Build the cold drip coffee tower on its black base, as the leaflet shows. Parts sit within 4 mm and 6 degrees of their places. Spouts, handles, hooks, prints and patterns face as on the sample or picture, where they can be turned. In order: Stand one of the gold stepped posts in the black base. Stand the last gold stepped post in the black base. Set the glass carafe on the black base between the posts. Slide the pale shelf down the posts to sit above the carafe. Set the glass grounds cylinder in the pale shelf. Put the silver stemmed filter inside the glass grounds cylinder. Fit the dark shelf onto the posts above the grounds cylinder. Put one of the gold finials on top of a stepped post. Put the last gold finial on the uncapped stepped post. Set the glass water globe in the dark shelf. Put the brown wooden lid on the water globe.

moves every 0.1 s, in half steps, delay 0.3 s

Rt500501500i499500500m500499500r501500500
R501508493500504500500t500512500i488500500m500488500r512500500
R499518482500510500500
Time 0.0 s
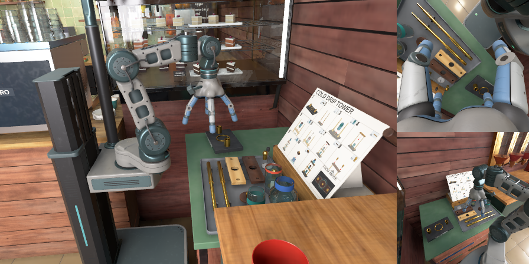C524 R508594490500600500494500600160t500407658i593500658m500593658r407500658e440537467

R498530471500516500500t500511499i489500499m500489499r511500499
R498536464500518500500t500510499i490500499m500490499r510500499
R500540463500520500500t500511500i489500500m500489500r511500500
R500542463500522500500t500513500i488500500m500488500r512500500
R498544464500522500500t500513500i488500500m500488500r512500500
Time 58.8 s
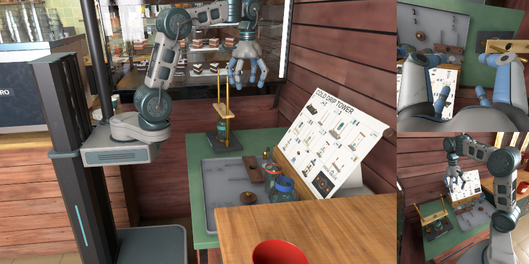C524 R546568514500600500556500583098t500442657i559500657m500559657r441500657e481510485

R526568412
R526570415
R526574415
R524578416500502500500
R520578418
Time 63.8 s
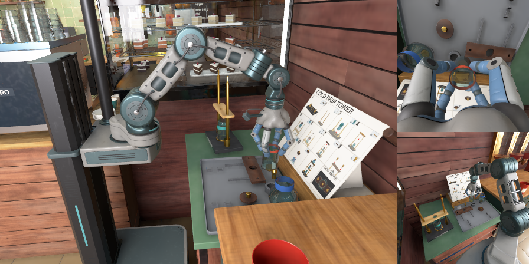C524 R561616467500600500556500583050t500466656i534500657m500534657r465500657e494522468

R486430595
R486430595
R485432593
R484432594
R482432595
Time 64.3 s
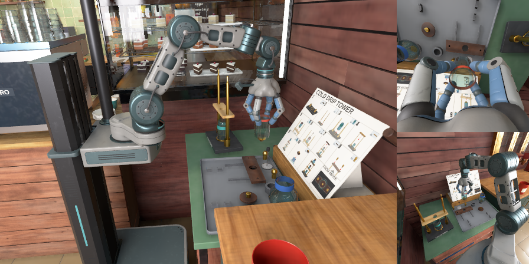C524 R557594494500600500556500583050t500466656i534500657m500534657r465500657e488515478

R483434597
R480436596
R480436596
R477438598e512506550
R471444599
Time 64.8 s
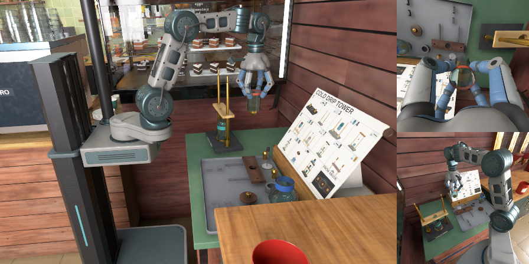C524 R553578516500600500556500583050t500466656i534500657m500534657r465500657e487512489

R463452598
R455460601
R445482597
R431508586
R429542565
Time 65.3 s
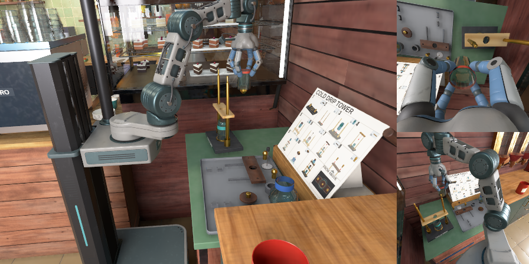C524 R546562541500600500557500582050t500466656i534500657m500534657r465500657e489512503

R435572543
R455592523500500500500e476492490
R477600508
R490588503
R498564497
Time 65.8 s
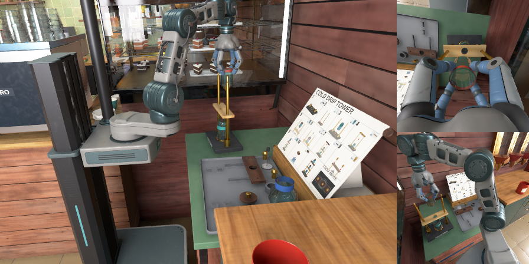C524 R529567564500600500556500583050t500466656i534500657m500534657r465500657e483511509

R501536497
hold
hold
hold
hold
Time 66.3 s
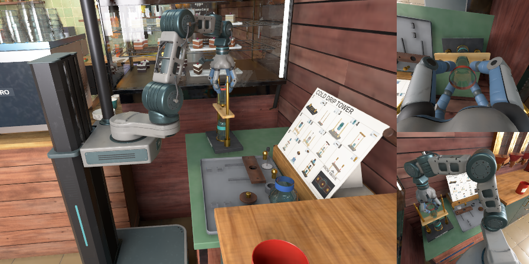C524 R526586565500600500556500583050t500466656i534500657m500534657r465500657e482511509

hold
R499502498
R501506497
R501516497
R500524500
R498528501
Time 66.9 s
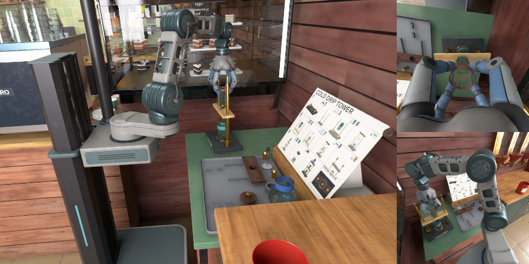C524 R526587565500600500556500583050t500466656i534500657m500534657r465500657e482511509

R500526500
R499514498
R499504498
hold
hold
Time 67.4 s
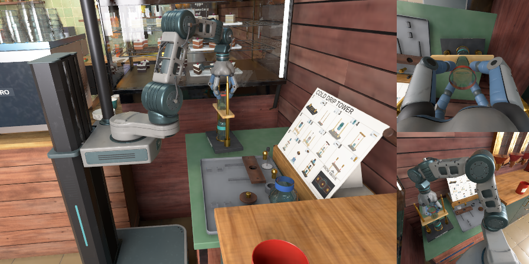C524 R526592565500600500556500583050t500466656i534500657m500534657r465500657e483512509

Rt500515495i476500490m500475489r524500490
R500498500t500505498i491500497m500491497r509500497
Rt500499500i501500500m500501500r499500500
R500496500t500497500i503500500m500503500r497500500
R500496500t500496500i505500500m500505500r495500500
R500492500t500493500i507500500m500507500r494500500
R500484500
R500468500t500497500
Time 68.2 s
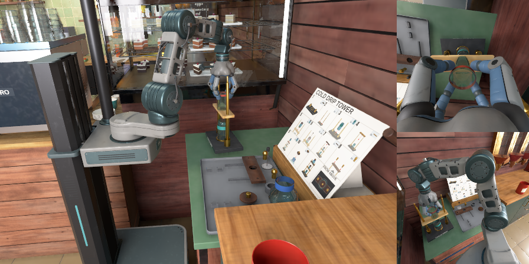C524 R526592565500600500556500583056t500463657i537500657m500537657r462500657e483512509

R500440500m500501500
R503418501
R513412502
R529422502
R557444500t500500501
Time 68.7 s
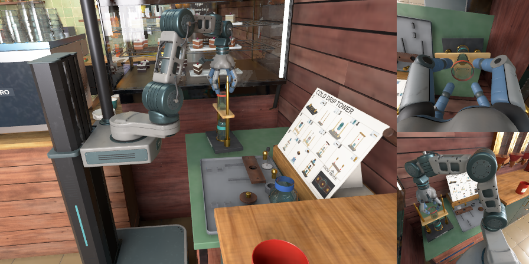C524 R526585565500600500556500583067t500457657i543500657m500543657r457500657e482511508

R579468495
R588500476e541512525
R582526454e533506507
R567546435e521500484
R553558422e512500468
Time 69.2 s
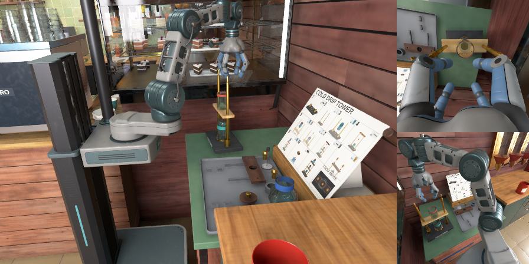C524 R539568564500600500556500583067t500457658i543500657m500543657r457500657e487512513

R539564419
R532566418
R528566418
R525566417
R525566417
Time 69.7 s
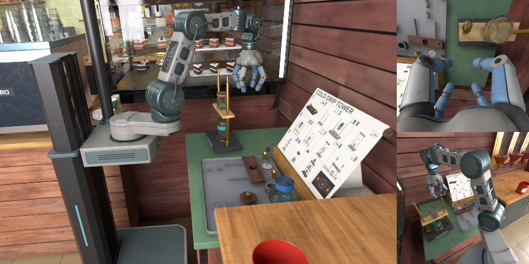C524 R553579548500600500556500583067t500457658i543500657m500543657r457500657e493513509

R525568417
R523570418
R523570418
R522570421
R522572424
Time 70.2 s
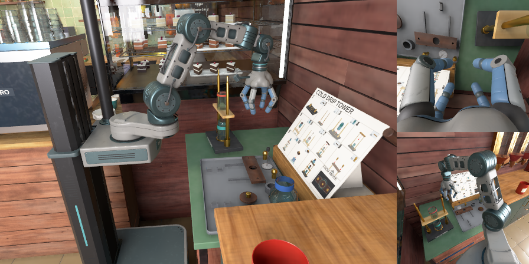C524 R560597527500600500556500583067t500457658i543500657m500543657r457500657e496514499

R519572432
R517570440
R510558460
R505542481
R502522495
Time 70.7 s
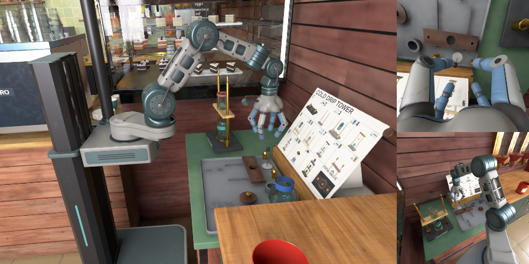C524 R566618505500600500556500583067t500457658i543500657m500543657r457500657e503519491

hold
R500500500
hold
hold
R500506500t500510500i491500500m500490500r509500500
R500512500t500513500i489500500m500488500r511500500
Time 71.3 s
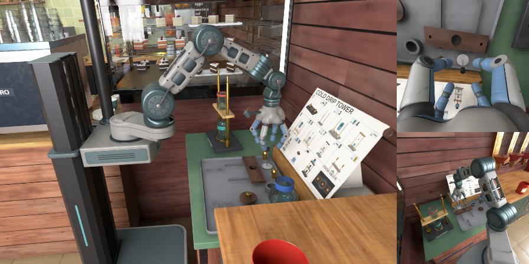C524 R567626501500600500556500583067t500457658i543500657m500543657r457500657e507523489

R500514500t500513499i489500500m500488500r511500500
R500514500t500506499i489500500m500489500r511500500
R500514500t500505500i496500500m500495500r504500500
R500514500t500504500i495500500m500495500r504500500
R500514500t500501500i497500499m500497499
R500512500t500507497i486500495m500486494r514500495
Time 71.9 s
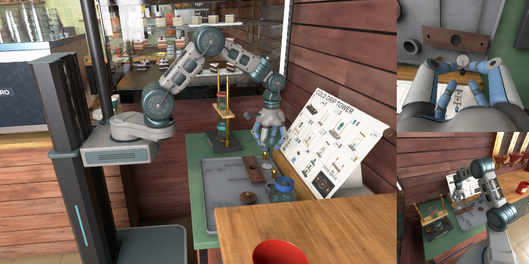C524 R567628501500600500556500583043t500470657i533500657m500532658r467500657e508524489

R500508500t500503499i496500499m500495498r504500499
Rt500509496i488500494m500487494r513500494
Rt500496502i505500503m500506503r495500503
Rt500496502r495500503
Rm500509504
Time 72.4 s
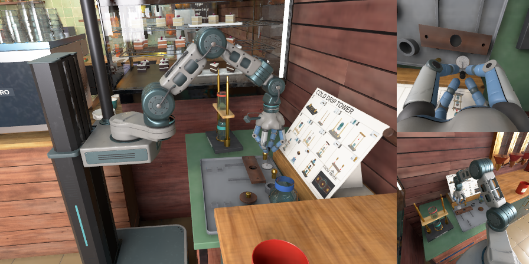C524 R567632501500600500556500583023t500477656i520500655m500519654r479500655e509525489

Rt500503501i499500502m500499502r502500502
Ri496500501m500497501
Rt500505500i495500500m500496500r505500500
Rt500505500i494500500m500495500r506500500
Rt500505500i494500500m500495500r506500500
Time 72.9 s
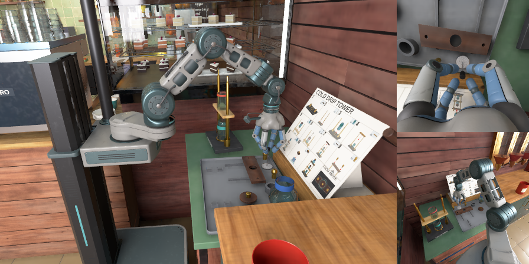C524 R567632501500600500556500583030t500475657i524500658m500524657r476500657e509525489

Rt500505500i494500500m500495500r506500500
Rt500505500i494500500m500495500r506500500
Rt500505500i494500500m500495500r506500500
Rt500500499i499500499m500495500r501500499
Rt500504498i493500496m500495497r507500496
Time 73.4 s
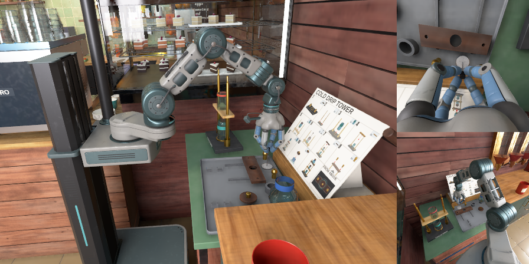C524 R567632501500600500556500583016t500482658i517500658m500517658r483500658e509525489

Rt500510495i484500491m500487492r516500491
Rt500515492i477500486m500480487r523500486
R498490501t500515491i476500485m500478486r524500485
R497474504m500479487
R495452516t500514492r523500486
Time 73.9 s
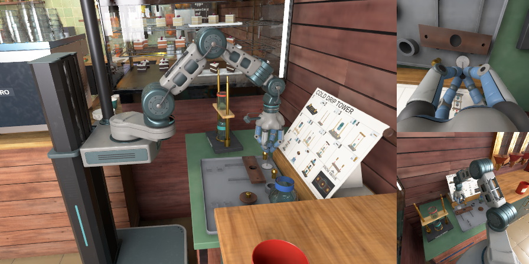C524 R567632501500600500556500583009t500485657i514500658m500514657r486500658e509525489

R489432534i477500486
R482420549
R478416558e460472515
R476416564
R474416565
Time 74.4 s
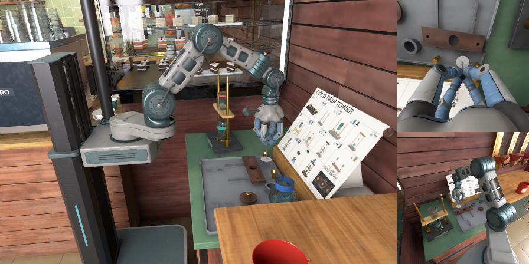C524 R566623504500600500556500583008t500486657i513500658m500513657r487500657e505521490

R474416567
R473416566
R472416564
R473416563
R471416562
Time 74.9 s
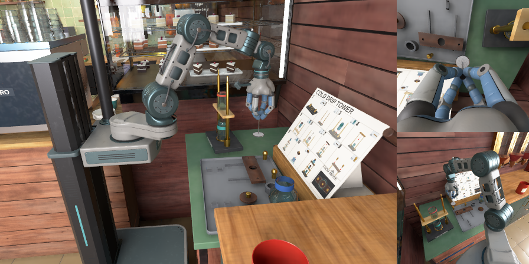C524 R560600521501600500556500583008t500486657i513500658m500513657r487500657e495514496

R468416561
R466416562
R463418562
R457426563
R447432564e476490539
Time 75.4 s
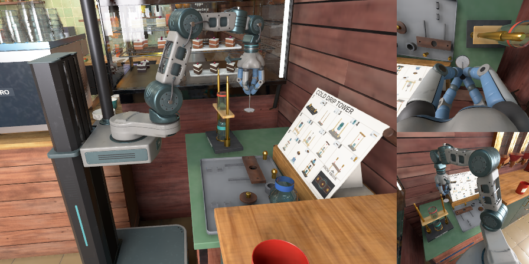C524 R553580536501600500556500583008t500486657i513500658m500513657r487500657e489510502

R437446567e469488538
R427464571
R428492561
R441520547
R460536531
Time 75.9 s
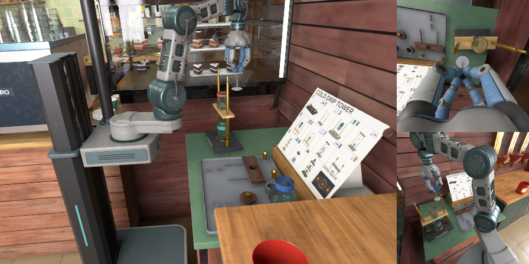C524 R539559554500600500556499583008t500486657i513500658m500513657r487500657e483508510

R481538515
R495528503
hold
R501502497
hold
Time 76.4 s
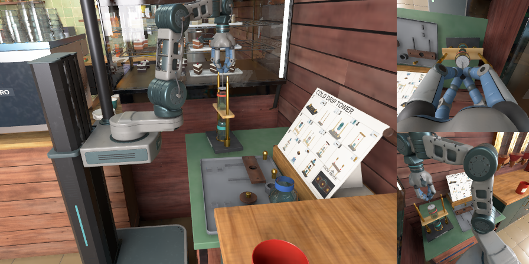C524 R526564565500600500557500582008t500486657i513500658m500513657r487500657e477506512

hold
hold
R500504500
R499510498
R499516498
